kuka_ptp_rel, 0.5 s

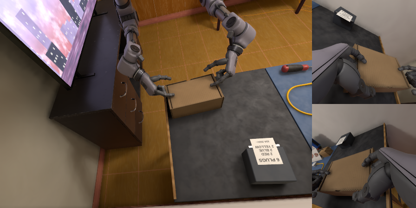R joints -20 0 117 47 -61 25, 369 -95 104, -3 88 -47, 96 -10 -24, 47, tips 15 5 124, 24 90 126, 5 44 68, -11 41 61, -27 38 55. L joints -19 -1 117 47 -61 25, 371 93 104, -3 -89 -46, -96 -10 25, 45, tips 15 -5 125, 24 -87 126, 5 -44 67, -12 -42 59, -27 -39 54. Torso joints 555. Base. Camera 835 -107 700, -55 -9 -83, 15 97 -20

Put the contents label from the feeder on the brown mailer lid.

R: PTP_REL {A1 -0.11, A2 1.80, A3 5.81, A4 -0.87, A5 -3.21, A6 5.33}
R: GRIP(47.8)
R: SET_index({index_x 0.0, index_y 1.2, index_z 0.6})
R: SET_middle({middle_x 0.0, middle_y 0.0, middle_z 3.3})
R: SET_ring({ring_x 0.0, ring_y 0.0, ring_z 4.1})
R: SET_little({little_x 0.0, little_y -0.5, little_z 2.6})
L: PTP_REL {A1 -0.21, A2 1.71, A3 5.98, A4 -0.92, A5 -3.31, A6 5.31}
L: GRIP(48.3)
L: SET_thumb({thumb_x 0.2, thumb_y 1.7, thumb_z 0.0})
L: SET_index({index_x 0.1, index_y -2.9, index_z -0.3})
L: SET_middle({middle_x 0.0, middle_y 0.0, middle_z 5.4})
L: SET_ring({ring_x -0.1, ring_y 0.9, ring_z 5.6})
L: SET_little({little_x -0.2, little_y 0.6, little_z 3.6})
